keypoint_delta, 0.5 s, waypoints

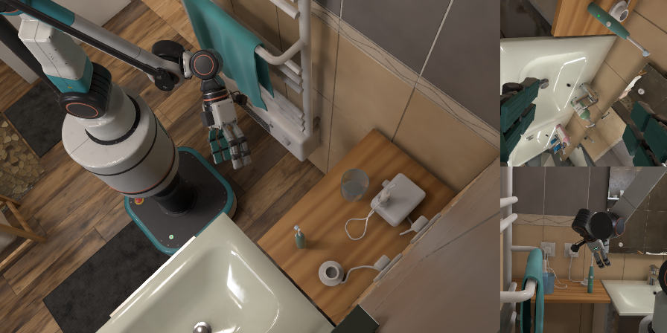R -193 1047 405, 15 59 -79, 59 -69 -41, 100. Camera 1316, -13 93 34, 99 14 0

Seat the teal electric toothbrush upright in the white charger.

R540528421592526578442550502
